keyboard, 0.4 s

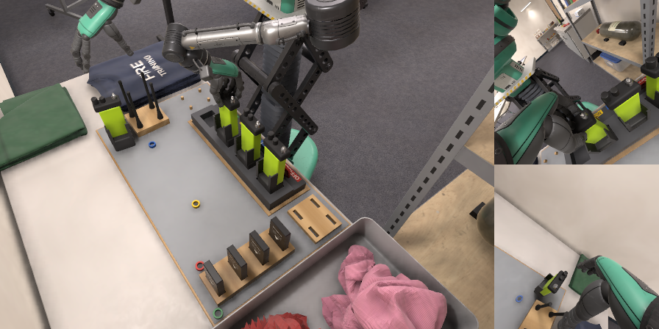R -355 500 732, 0 100 0, -82 0 -57, 96, tips 15 -12 123, 21 106 124, 4 106 125, -13 107 122, -28 104 102. L -52 597 690, 3 100 -2, -85 2 -53, 26, tips 15 -24 124, 21 -66 126, 4 -66 125, -13 -64 122, -28 -62 109. Base. Camera 786, 0 79 62, 100 0 0

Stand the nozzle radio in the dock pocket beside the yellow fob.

L> d2 f6 s1 j1 x15
